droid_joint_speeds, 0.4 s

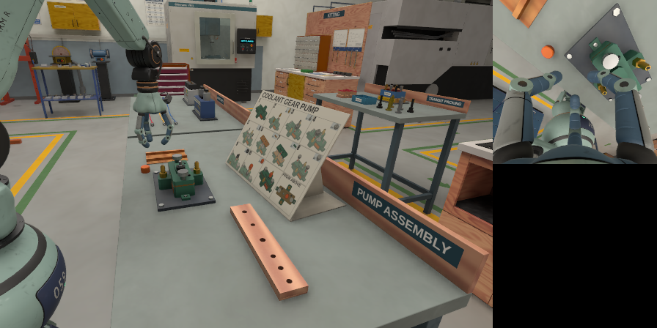R joints -52 21 107 -9 48 130, 279 360 131, 0 -2 -100, 31 -95 1, 45, tips 0 -31 147, 27 15 147, -26 15 147. Torso joints 274. Base. Camera 263 -536 409, 32 87 -38, 94 -33 2

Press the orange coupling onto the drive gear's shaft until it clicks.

[-0.26, 0.35, -0.14, -0.04, -0.20, -0.05, 0.68, 0.000, 0.000, 0.000, 0.000, 0.000, 0.000, 0.000, 0.000, 0.000, 0.000, 0.000, 0.000, 0.000]
